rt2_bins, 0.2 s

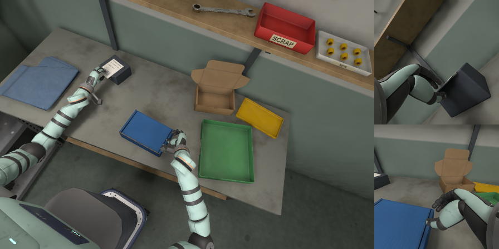R 548 -108 982, 8 64 -77, 99 -12 0, 26, tips 13 20 105, 18 58 105, 4 59 105. L 671 384 926, 78 18 -59, -58 -13 -81, 18, tips 13 -24 104, 18 -55 105, 4 -54 105. Base. Camera 277 -215 1757, 42 9 -90, 49 -86 15

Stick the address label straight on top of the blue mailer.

0 128 128 128 128 128 128 175 128 128 128 128 128 128 128 128 128 128 128 128 128 128 128 224 128 127 128 128 130 128 128 130 128 128 128 128
